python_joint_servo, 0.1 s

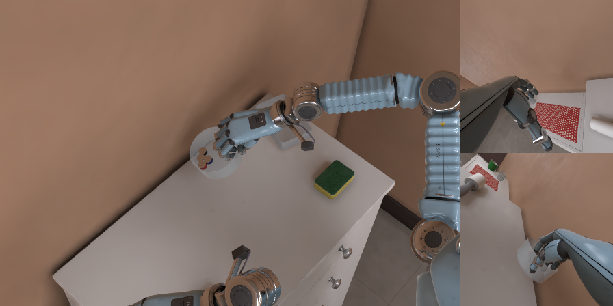R joints 65 122 -78 103 116 -26 -21, 455 -526 146, 0 -19 -98, 99 13 -2, 2, tips 17 76 125, 25 95 127, 6 94 126, -11 91 122, -28 97 106. L joints 104 38 -50 81 57 -97 58, 620 -3 347, 0 0 -100, -100 0 0, 108, tips 16 -23 126, 25 -155 127, 6 -155 127, -11 -156 122, -28 -156 103. Torso joints 425. Camera 526 441 1526, -3 -57 -82, -100 3 2
right.servo_j([1.138, 2.126, -1.369, 1.805, 2.029, -0.457, -0.370])
right.gripper.move(0.002)
right.move_thumb(0.017, 0.076, 0.125)
right.move_index(0.025, 0.095, 0.127)
right.move_middle(0.006, 0.094, 0.126)
right.move_ring(-0.011, 0.091, 0.122)
right.move_little(-0.028, 0.097, 0.106)
left.servo_j([1.810, 0.656, -0.869, 1.419, 0.992, -1.687, 1.004])
left.gripper.move(0.108)
left.move_thumb(0.016, -0.023, 0.126)
left.move_index(0.025, -0.155, 0.127)
left.move_middle(0.006, -0.155, 0.127)
left.move_ring(-0.011, -0.156, 0.122)
left.move_little(-0.028, -0.156, 0.103)
torso.move(0.425)

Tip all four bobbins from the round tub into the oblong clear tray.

right.servo_j([1.138, 2.208, -1.389, 1.789, 2.056, -0.543, -0.482])
right.gripper.move(0.000)
right.move_thumb(0.016, 0.081, 0.124)
right.move_index(0.024, 0.090, 0.126)
right.move_middle(0.006, 0.095, 0.126)
right.move_ring(-0.011, 0.090, 0.122)
right.move_little(-0.028, 0.096, 0.106)
left.servo_j([1.812, 0.656, -0.868, 1.420, 0.992, -1.688, 1.004])
